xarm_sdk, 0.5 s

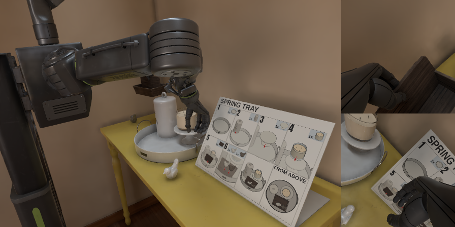R 426 -226 196, -31 -3 -95, 95 8 -31, 22, tips 12 22 104, 18 56 105, 3 57 105, -10 57 102, -23 59 92. L 553 379 295, 8 1 -100, -100 1 -8, 0, tips 14 -35 104, 16 -49 105, 3 -47 105, -11 -45 101, -22 -43 91. Base. Camera 9 -846 517, 45 83 -32, 86 -50 -10
right.set_servo_cartesian([426.1, -226.3, 195.8, -162.1, 0.2, 95.0])
right.set_gripper_position(235)
right.move_thumb(12.5, 21.6, 104.0)
right.move_index(17.8, 56.2, 105.0)
right.move_middle(3.3, 56.7, 105.0)
right.move_ring(-10.3, 56.9, 101.9)
right.move_little(-23.3, 58.9, 92.1)
left.set_servo_cartesian([552.6, 378.8, 295.2, -175.6, 0.4, -90.6])
left.set_gripper_position(4)
left.move_thumb(13.7, -35.1, 103.7)
left.move_index(16.1, -49.4, 105.3)
left.move_middle(2.9, -46.8, 104.7)
left.move_ring(-10.5, -45.0, 100.9)
left.move_little(-21.5, -42.7, 91.0)
base.move(0.0, 0.0, 0.0)

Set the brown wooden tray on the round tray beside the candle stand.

right.set_servo_cartesian([426.1, -226.4, 195.8, -162.1, 0.2, 95.0])
right.move_thumb(12.2, 20.8, 104.3)
right.move_index(17.7, 56.7, 104.6)
right.move_middle(2.5, 56.5, 105.4)
right.move_ring(-10.3, 57.0, 101.8)
right.move_little(-22.5, 58.4, 92.1)
left.set_servo_cartesian([512.7, 312.3, 391.2, -174.8, 0.4, -92.0])
left.set_gripper_position(0)
left.move_thumb(12.7, -65.1, 86.7)
left.move_index(16.4, -27.7, 94.7)
left.move_middle(3.9, -36.8, 99.7)
left.move_ring(-9.5, -43.1, 99.8)
left.move_little(-21.5, -43.7, 90.9)
base.move(0.0, 0.1, 0.0)
